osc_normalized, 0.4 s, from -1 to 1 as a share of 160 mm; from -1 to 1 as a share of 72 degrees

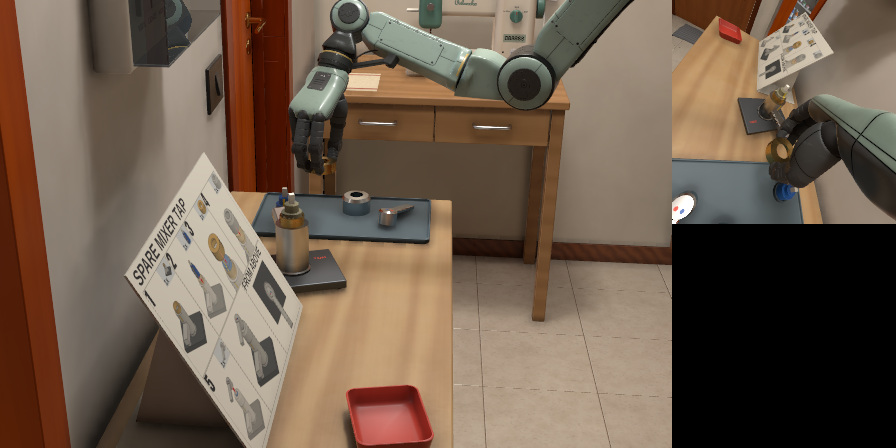R 630 177 154, 0 1 -100, 13 99 1, 40, tips 20 26 148, 31 85 150, 8 86 150, -13 52 68. Base. Camera -116 1730 790, 38 -83 -41, -91 -42 0

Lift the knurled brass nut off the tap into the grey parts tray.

[0.040, -0.260, -0.444, -0.002, -0.003, -0.150, 0.56, 0.000, 0.000, 0.000, 0.000, 0.000, 0.000, 0.000, 0.000, 0.000, 0.000, 0.000, 0.000, 0.000, 0.000, 0.000]
